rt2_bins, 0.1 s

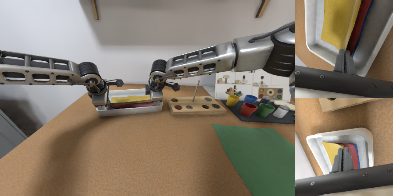R 564 -92 45, 50 1 -86, -86 0 -50, 2. L 561 138 43, 50 0 -87, -87 -1 -50, 2. Base. Head -7 31. Camera 129 -11 324, 85 -10 -52, -12 -99 0

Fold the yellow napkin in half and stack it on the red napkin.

0 127 128 127 128 128 128 245 127 128 127 128 128 128 245 128 128 128 128 128
